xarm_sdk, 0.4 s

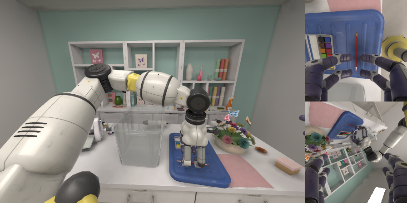R 689 -132 356, -2 96 -28, -93 9 37, 202, tips 29 -117 235, 29 117 235, -29 117 235, -29 -117 235. L 615 226 66, 13 8 -99, -83 -54 -15, 22, tips 29 24 210, 29 -23 210, -29 -24 211, -29 25 211. Camera 143 63 499, 72 65 -25, 67 -74 0
right.set_servo_cartesian([688.5, -132.1, 356.0, 127.8, 62.3, -144.7])
right.set_gripper_position(850)
right.move_thumb(29.1, -116.7, 234.6)
right.move_index(29.5, 116.5, 234.7)
right.move_middle(-29.5, 116.5, 234.6)
right.move_ring(-29.5, -116.5, 234.6)
left.set_servo_cartesian([615.5, 225.8, 66.2, -171.4, -0.4, -56.8])
left.set_gripper_position(91)
left.move_thumb(29.5, 24.0, 210.1)
left.move_index(29.5, -23.2, 210.4)
left.move_middle(-29.5, -24.4, 210.8)
left.move_ring(-29.5, 24.8, 211.0)

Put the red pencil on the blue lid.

right.set_servo_cartesian([687.5, -132.5, 356.6, 127.8, 62.4, -144.6])
right.move_thumb(29.0, -116.8, 234.6)
right.move_index(29.5, 116.3, 234.7)
right.move_middle(-29.5, 116.3, 234.7)
right.move_ring(-29.5, -116.3, 234.7)
left.set_servo_cartesian([581.2, 223.7, 143.9, -171.5, -0.1, -56.7])
left.set_gripper_position(98)
left.move_thumb(29.5, 24.2, 210.2)
left.move_index(29.5, -24.7, 210.8)
left.move_middle(-29.5, -25.1, 210.7)
left.move_ring(-29.5, 25.3, 211.0)
